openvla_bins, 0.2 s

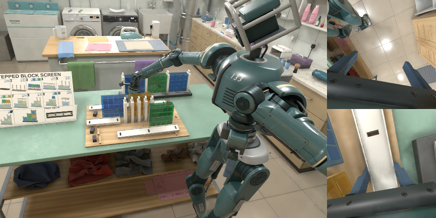R -235 -32 1580, -30 84 46, -25 -53 81, 58. L 200 151 693, -7 84 54, -35 48 -80, 110. Base. Camera 855, 7 -84 -53

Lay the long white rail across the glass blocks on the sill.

129 118 122 128 128 128 111 128 128 128 128 128 128 255 128 128 128
